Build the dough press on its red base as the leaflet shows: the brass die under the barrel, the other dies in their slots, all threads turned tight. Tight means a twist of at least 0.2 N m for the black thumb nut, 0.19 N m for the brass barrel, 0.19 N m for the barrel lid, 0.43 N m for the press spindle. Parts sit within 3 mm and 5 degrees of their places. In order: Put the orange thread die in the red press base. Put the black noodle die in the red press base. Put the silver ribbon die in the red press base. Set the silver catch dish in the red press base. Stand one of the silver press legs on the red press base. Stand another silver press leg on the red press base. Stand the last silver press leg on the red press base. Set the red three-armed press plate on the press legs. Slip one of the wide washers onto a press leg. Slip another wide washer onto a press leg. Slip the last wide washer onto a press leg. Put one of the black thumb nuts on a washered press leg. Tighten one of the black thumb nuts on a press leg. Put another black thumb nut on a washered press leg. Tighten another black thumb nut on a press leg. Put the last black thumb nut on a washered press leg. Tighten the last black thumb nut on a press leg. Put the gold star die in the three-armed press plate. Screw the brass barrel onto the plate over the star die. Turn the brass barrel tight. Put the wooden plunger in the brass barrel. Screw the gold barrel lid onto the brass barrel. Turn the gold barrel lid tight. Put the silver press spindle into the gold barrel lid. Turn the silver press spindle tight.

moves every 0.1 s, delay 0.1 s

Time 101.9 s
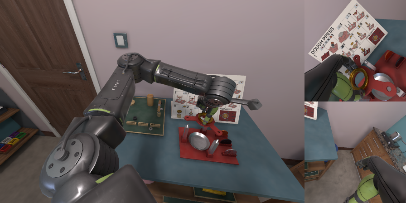C538 R625581236500600500578499563096t515488623i521606624m504606625r487607622l472604602e607568153 L561595343496600501461500408054t515487625i524418625m506419625r490458556l478458551e481541353 E551538

L501506497t501470494m500515496r500499499e506503499
hold
hold
hold
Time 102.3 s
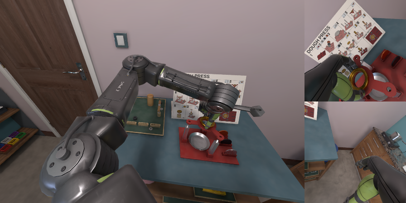C538 R625580236501600500578499563096t515488623i521606624m504606625r487607622l472604602e607568153 L562598342496600501461500408054t515487624i524418625m506419625r490457556l478458550e486543352 E551538

L498498500499502498500
L496498500499503497500
hold
hold
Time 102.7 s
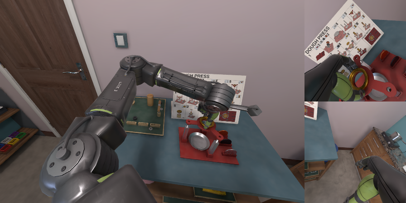C538 R625580236500600500578499563096t515488623i521606624m504606625r487607622l472604602e607568153 L562599342499600501459500409054t515487624i524418625m506419625r490457555l478458550e483543353 E551538

L499498499500500499500
hold
hold
L499499500
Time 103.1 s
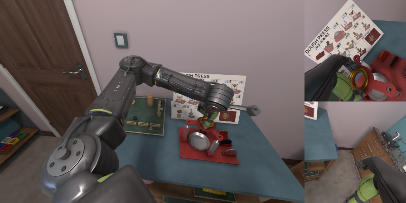C538 R625580236500600500578499563096t515488623i521606624m504606625r487607622l472604602e607568153 L562599342499600500458500409054t515487624i524418625m506419625r490457555l478458550e482544353 E551538

L499502500499499499500
L499508500
L499512500
L499514500
